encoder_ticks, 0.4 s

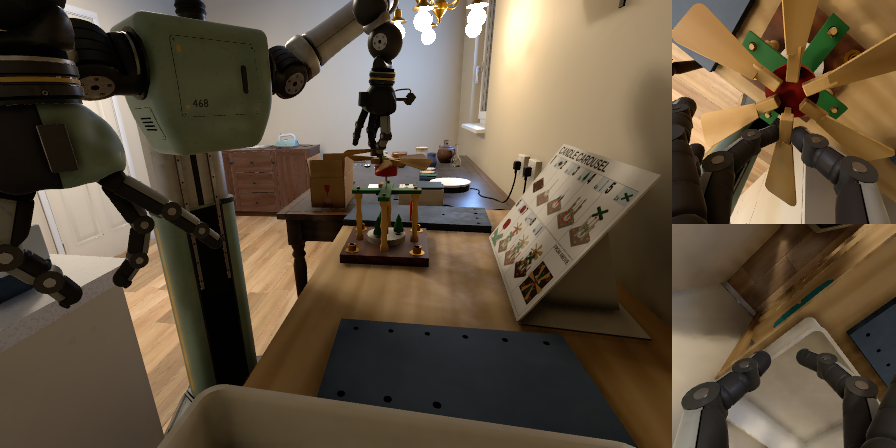R joints 122 56 -123 98 -81 17 44, 523 -383 240, 0 1 -100, 10 99 1, 23, tips 0 -21 145, 23 102 129, 0 19 147, -23 102 129. L joints 144 49 -134 134 -73 31 -45, 363 271 278, -14 4 -99, 86 -48 -15, 8, tips 0 15 145, 23 -83 143, 0 -10 147, -23 -83 143. Torso joints 763. Base. Camera 867 -437 371, -64 70 -32, 74 67 -5
3440,2687,646,3168,1123,2241,2553,23,0,-21,145,23,102,129,0,19,147,-23,102,129,3689,2603,522,3570,1221,2404,1535,8,0,15,145,23,-83,143,0,-10,147,-23,-83,143,763,0,0,2048

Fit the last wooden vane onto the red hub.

3441,2688,646,3170,1123,2240,2553,23,0,-21,146,23,103,130,0,19,147,-23,103,130,3694,2615,522,3579,1223,2397,1537,0,0,9,143,23,-83,143,0,-1,143,-23,-82,143,763,0,0,2048
